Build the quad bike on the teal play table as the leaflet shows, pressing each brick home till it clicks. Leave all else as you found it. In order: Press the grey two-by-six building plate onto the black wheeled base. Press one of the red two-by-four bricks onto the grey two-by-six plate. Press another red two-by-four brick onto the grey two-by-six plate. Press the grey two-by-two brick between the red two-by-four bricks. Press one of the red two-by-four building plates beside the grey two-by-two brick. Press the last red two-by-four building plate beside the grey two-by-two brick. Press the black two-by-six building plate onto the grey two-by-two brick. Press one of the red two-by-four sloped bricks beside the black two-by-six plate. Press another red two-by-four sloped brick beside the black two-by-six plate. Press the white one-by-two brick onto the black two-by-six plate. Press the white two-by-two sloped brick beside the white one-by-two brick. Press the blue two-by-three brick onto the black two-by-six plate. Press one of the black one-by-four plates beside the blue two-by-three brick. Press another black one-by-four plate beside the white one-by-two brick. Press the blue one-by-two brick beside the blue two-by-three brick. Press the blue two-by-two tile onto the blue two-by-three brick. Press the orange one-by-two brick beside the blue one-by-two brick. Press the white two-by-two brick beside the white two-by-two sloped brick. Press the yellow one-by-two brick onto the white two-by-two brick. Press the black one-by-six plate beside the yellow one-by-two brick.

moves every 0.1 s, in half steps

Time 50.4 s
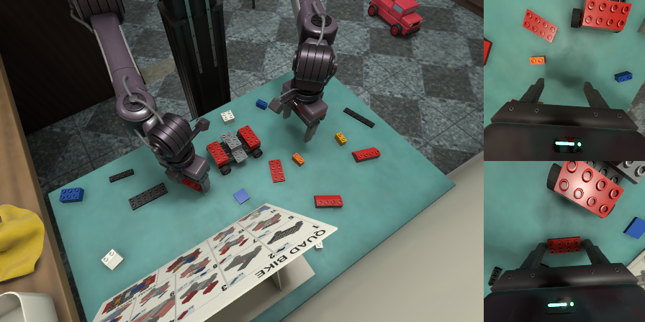C562 R463660319500600500588499453079e419585393 L531647348501600500452500588080e531590437

L447516405499544502500
L453514418497540501500
L461512433497532501500
L473510454499522502500
R501498503500500500473 L483510473499514502500
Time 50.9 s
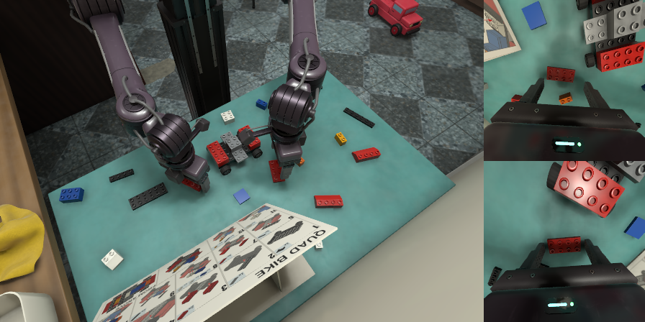C562 R463660318500600500588499453079e419585393 L519652327501600501483500599080e532588415

L492506489
hold
hold
hold
hold
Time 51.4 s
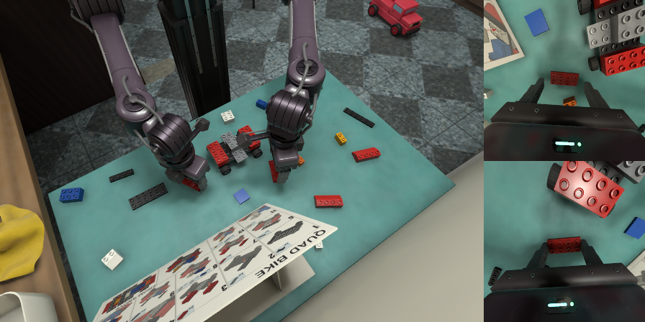C562 R463660319500600500588500453063e419585393 L518652326500600500486500599080e532588413

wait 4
R503498504 L503498504
hold
hold
hold
R501480503500506500500
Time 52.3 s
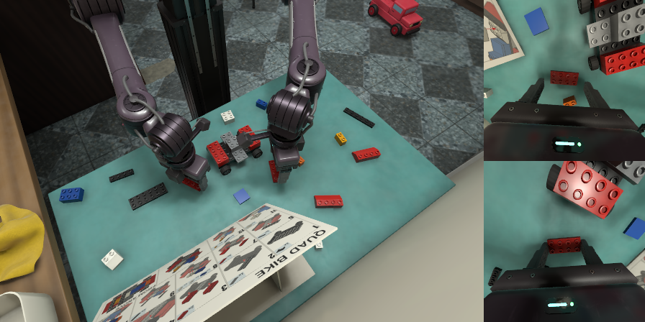C562 R463660319500600500588500453063e419585393 L519652326500600500486500599080e532588414

R503458504500514500500
R509440512500526500500
R521430520500536500500
R539442537499542502500
R557464551500544500500
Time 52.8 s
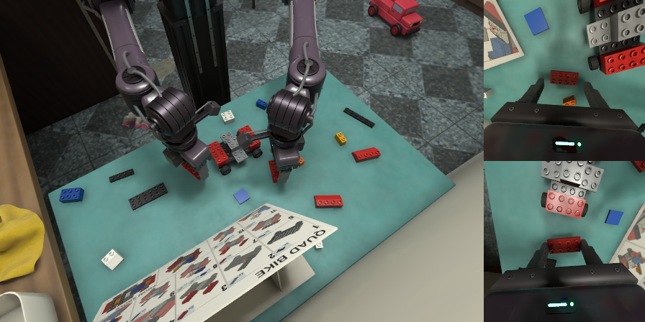C562 R468645323501600499572499431063e423584400 L519652326500600500486500599080e532588414

R558484552500538500500
R552498546500532500500
R538506534500522500500
R522508523501514498500
R509504512
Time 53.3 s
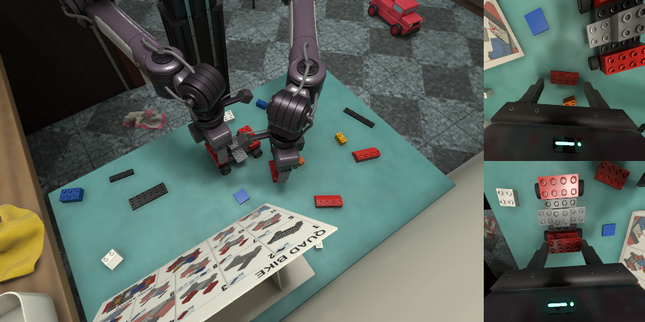C562 R480644333500600499552499414063e414583395 L519652326500600500486500599080e532588414

R503502506
hold
hold
R500502500 L499516502
R499506502499502502500 L499530502
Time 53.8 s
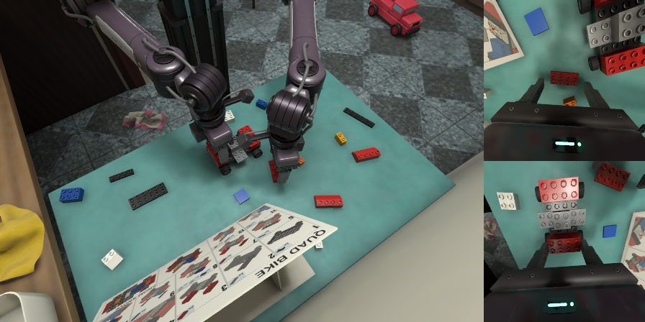C562 R480645334501600499551499414063e414583395 L519654326500600500486500599080e532588413

R499508502 L502532501
R500508500 L502528501
R501516503 L501516503
R501526503
R499528502 L500500500
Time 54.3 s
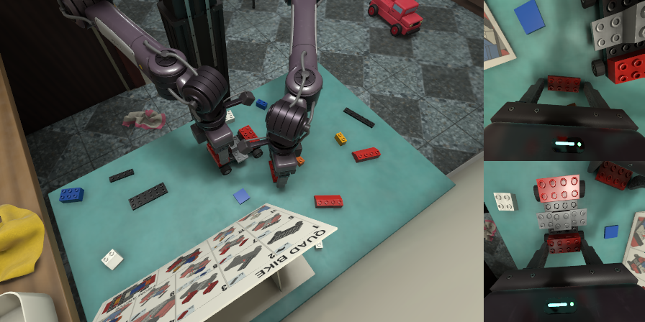C562 R481647334500600499550499414063e413583393 L519660326500600500486500599080e534587412

R497520501
R497510501
R497500501
R497498501 L500498500500500500473
hold
